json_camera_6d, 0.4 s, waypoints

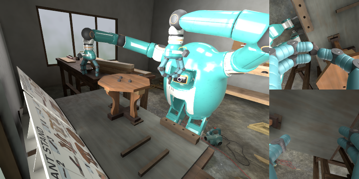R -287 -108 868, -5 93 35, -90 -20 40, 87, tips 0 -53 145, 12 52 146, -12 52 147. L 161 -54 605, -5 93 36, -95 7 -31, 8, tips 0 14 129, 12 -10 130, -12 -12 130. Base. Camera 1248, 5 -93 -36
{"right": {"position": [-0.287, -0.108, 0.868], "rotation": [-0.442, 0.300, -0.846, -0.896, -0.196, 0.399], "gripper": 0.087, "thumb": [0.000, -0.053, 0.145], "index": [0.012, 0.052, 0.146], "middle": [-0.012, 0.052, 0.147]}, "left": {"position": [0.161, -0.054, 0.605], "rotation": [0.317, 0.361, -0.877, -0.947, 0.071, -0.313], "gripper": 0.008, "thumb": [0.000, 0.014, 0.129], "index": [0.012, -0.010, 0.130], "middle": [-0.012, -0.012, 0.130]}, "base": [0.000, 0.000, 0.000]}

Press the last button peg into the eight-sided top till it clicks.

{"right": {"position": [-0.287, -0.108, 0.868], "rotation": [-0.442, 0.299, -0.846, -0.896, -0.195, 0.399], "gripper": 0.088, "thumb": [0.000, -0.053, 0.146], "index": [0.012, 0.052, 0.147], "middle": [-0.012, 0.051, 0.147]}, "left": {"position": [0.053, -0.112, 0.676], "rotation": [0.317, 0.363, -0.876, -0.947, 0.067, -0.315], "gripper": 0.000, "thumb": [0.000, 0.009, 0.126], "index": [0.012, -0.008, 0.129], "middle": [-0.012, -0.006, 0.127]}, "base": [0.000, 0.000, 0.000]}
